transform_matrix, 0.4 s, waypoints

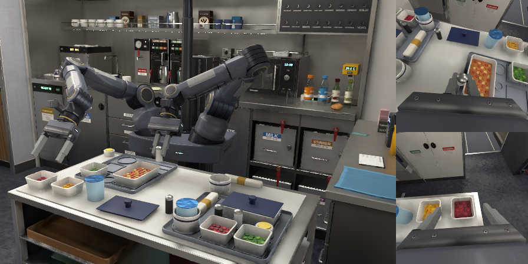R 693 -170 100, 70 -6 -71, -8 -100 0, 101. L 517 143 106, 66 7 -75, 11 -99 0, 21. Base. Camera 1530 688 491, -90 -36 -26, -38 93 2
right matrix: 0.705 -0.084 0.704 0.693 -0.058 -0.996 -0.061 -0.170 0.707 0.003 -0.707 0.100; gripper: 0.101
left matrix: 0.742 0.108 0.662 0.517 0.081 -0.994 0.071 0.143 0.665 0.001 -0.746 0.106; gripper: 0.021
base: 0.000 0.000 0.000

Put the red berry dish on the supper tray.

right matrix: 0.705 -0.084 0.704 0.693 -0.057 -0.996 -0.061 -0.170 0.707 0.003 -0.707 0.100
left matrix: 0.742 -0.090 0.665 0.534 -0.067 -0.996 -0.060 0.021 0.667 0.000 -0.745 0.096; gripper: 0.016
